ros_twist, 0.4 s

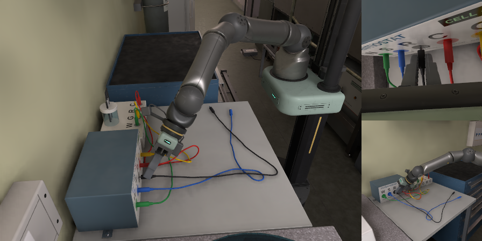R 657 572 58, 54 42 -73, -1 -86 -51, 10. Camera 589 1093 587, -4 -82 -57, -100 7 -3

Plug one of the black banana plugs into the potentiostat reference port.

twist: {linear: {x: 0.036, y: -0.001, z: 0.006}, angular: {x: 0.00, y: -0.02, z: -0.01}}
gripper: {position: 0.000}
